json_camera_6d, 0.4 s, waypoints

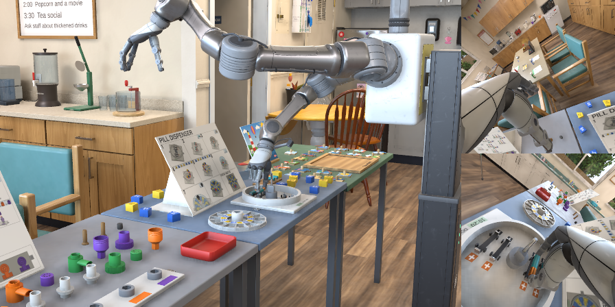R 116 129 2172, 0 98 19, -50 17 -85, 29, tips 13 18 134, 17 79 136, 7 48 68, -11 47 60. L -278 -279 1851, 0 98 19, 96 6 -28, 104, tips 9 10 133, 25 -112 135, 6 -113 135, -11 -113 131. Base. Camera 600, 0 -98 -20
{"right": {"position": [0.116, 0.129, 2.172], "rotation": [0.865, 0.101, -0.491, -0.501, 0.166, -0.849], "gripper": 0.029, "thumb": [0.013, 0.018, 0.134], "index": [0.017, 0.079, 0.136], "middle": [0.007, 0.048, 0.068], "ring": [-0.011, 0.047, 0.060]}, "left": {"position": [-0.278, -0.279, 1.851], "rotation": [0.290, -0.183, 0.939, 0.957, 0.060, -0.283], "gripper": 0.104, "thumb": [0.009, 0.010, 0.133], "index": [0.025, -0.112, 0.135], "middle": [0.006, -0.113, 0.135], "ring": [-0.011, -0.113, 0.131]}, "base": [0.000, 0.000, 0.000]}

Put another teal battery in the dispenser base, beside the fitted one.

{"right": {"position": [0.116, 0.134, 2.173], "rotation": [0.866, 0.101, -0.490, -0.500, 0.166, -0.850], "gripper": 0.014, "thumb": [0.015, 0.036, 0.131], "index": [0.018, 0.061, 0.132], "middle": [0.007, 0.048, 0.068], "ring": [-0.011, 0.047, 0.060]}, "left": {"position": [-0.278, -0.279, 1.852], "rotation": [0.290, -0.182, 0.940, 0.957, 0.061, -0.283], "gripper": 0.104, "thumb": [0.009, 0.010, 0.133], "index": [0.025, -0.112, 0.135], "middle": [0.006, -0.113, 0.135], "ring": [-0.011, -0.113, 0.131]}, "base": [0.000, 0.000, 0.000]}
